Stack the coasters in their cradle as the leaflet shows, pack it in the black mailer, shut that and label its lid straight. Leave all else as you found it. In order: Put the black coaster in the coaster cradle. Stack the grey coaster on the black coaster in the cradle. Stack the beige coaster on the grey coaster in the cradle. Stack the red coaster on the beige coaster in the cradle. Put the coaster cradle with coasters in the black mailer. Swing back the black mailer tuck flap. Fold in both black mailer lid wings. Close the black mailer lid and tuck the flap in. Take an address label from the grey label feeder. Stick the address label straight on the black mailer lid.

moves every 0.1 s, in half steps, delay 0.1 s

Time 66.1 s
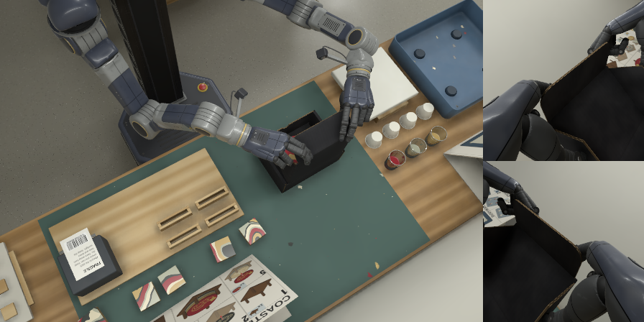C569 R541752349564574477569432475073t514503625i523593626m506589625r491540564l479539558e441786390 L574752370490574433512568573076t519499624i523407625m506408625r490460566l479461559e557771481

R480530536499482496500t501507500i501495500r499500497l501500497 L475526533496516501500t499496501e484524515
R480536531499484496500t501503500 L478530532496518501500i500502501
R479536527501484496500t501500500r500500497 L484532530496516501500t499497501
R477536526501486496500r500501498l500501499 L487534531495514504500
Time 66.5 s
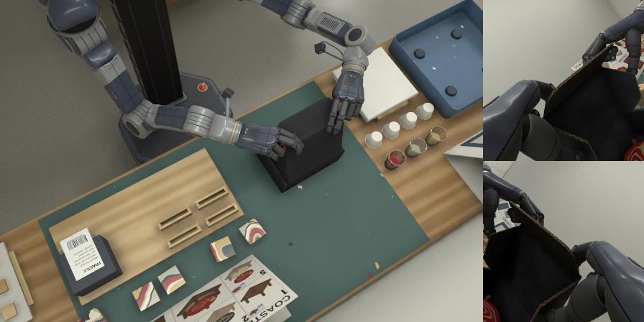C569 R537757357568571484570430485065t514508625i523590626m506586625r490540561l479539555e435792393 L569758377481572433520570569074t517496625i523407626m506408625r490460566l479461559e553777485

R472538523499488496500t502498500 L491534532495512504500t499500500
R467534523498494494500i500499500m500501500r500501501l500501501 L492532536494506502500
R465530521500500494500t502498500r500500502l500500502 L492528540494500502500t500501499i500500499
R465528523500506492500r500500503l500500502 L490528541494492502500t501502499
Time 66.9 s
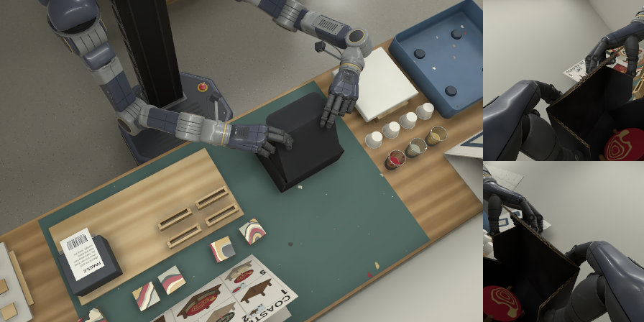C569 R532765362572568489568427490067t514507625i524590626m506587625r490541560l479540554e427798398 L568765384475568431523573564073t515496625i523408626m506408625r490460566l479461559e547783488

R470528524498512492500t500498499i500497500l500500502 L490526535494488502500t500502500
R479522519498510494500t500495499i500501500m500505500r500499505l500499504 L491520524494490502500t500502500e464526518
R486514510499506496500i500502500r500499503l500499503 L492514515496494501500
Rr500500502 Li500501501
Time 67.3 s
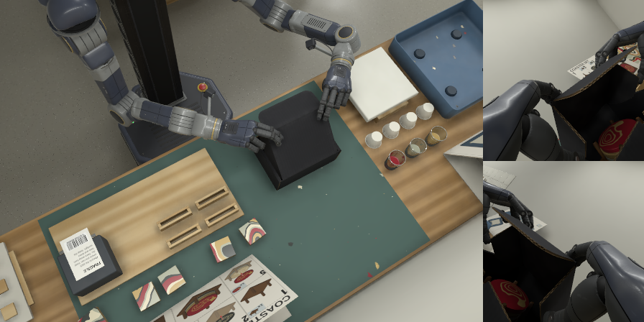C569 R527770367575564483563424486073t515503624i524593625m506590625r490540564l479539558e418803407 L566770391479564426517577562076t515498624i523406625m506408625r490460566l479461559e537791492

R496502501r500500501l500500501 Li500503501
Ri500499500
hold
R499496503i500498500 Li500504500
R496490508501500502500 L494498502
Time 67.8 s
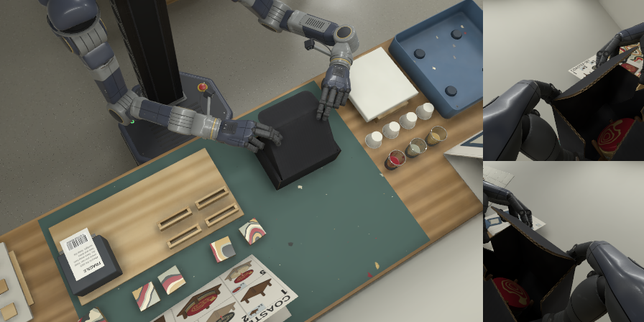C569 R526771367575564482563423486077t515501624i524594625m506592625r490540566l478539560e417804409 L566771391480564426516577562076t515498624i524406625m506408625r490460566l479461559e536792493

R493480517501498502500i500498500 L490496503
R487468531501496504500i500498500 L486494502498498501500i501504501
R482462550501496504500i500499500 L482492503
R477472568501500502500 L482496503497498499500
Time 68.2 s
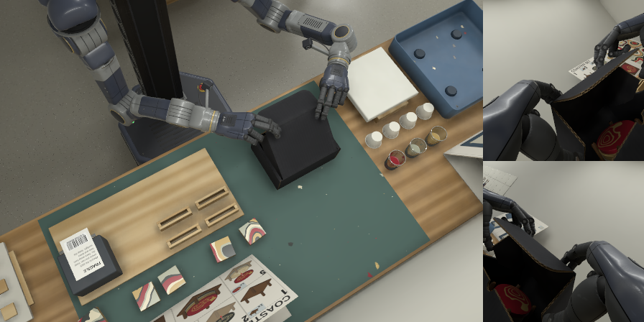C569 R524765374573566484565425487076t515501624i524592625m506592625r490540566l478539560e419803409 L564770391480563425515577561075t515498624i524409626m506408625r490460566l479461559e534793494

R480490584501504502500i500501500 L484504503
R497502587501506502500 L490512501i500501500
R523512581500506500500 L494518500i500501500
R552518572500504500500 L497514499
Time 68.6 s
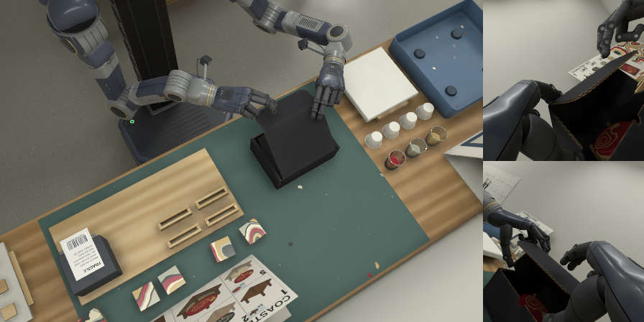C569 R523764390572567482565426484076t515501624i524592625m506592625r490540566l478539560e417805414 L562771392481563424515578561075t515498624i524408626m506408625r490460566l479461559e532795494

R571522562 L498508501
R566526544
R550532526 L497504499t500502500
R530536503
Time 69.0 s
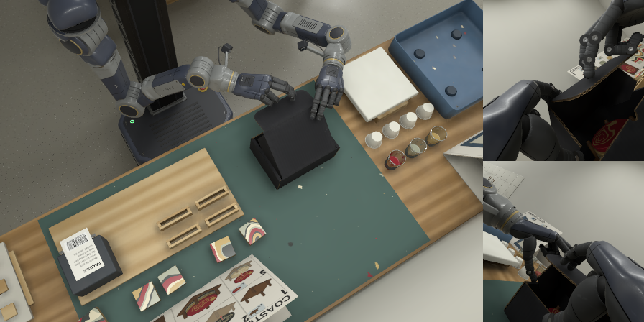C569 R538770402572567482565426483076t515501624i524592625m506592625r490540566l478539560e422804415 L562773392481563425515578561074t515496624i524407625m506408625r490460566l479461559e531795493

R519538486 Lt499504500
R513534475 Li500503500
R515526472 Lt500505500
R515522472
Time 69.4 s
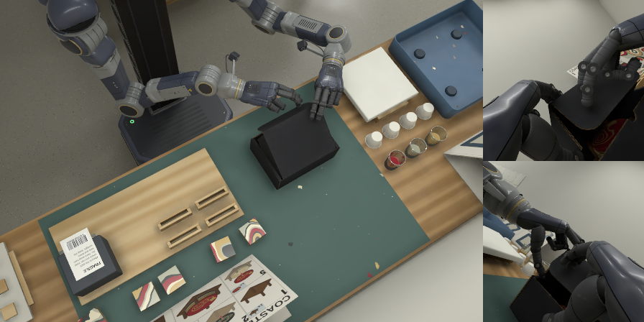C569 R542777399572567482565426484076t515501624i524592625m507593625r490540566l478539560e422804415 L562773392481563425516578561073t514496625i524409626m506408625r490460566l479461559e531795493

R513518475 L499504496504502499500t501506499i500501500
R505518484 L498504492513504496500
R498518494 L496506489524504495500t500507499i500501500
R494520502m498501501 L493508485531506492500t500508499i500501500
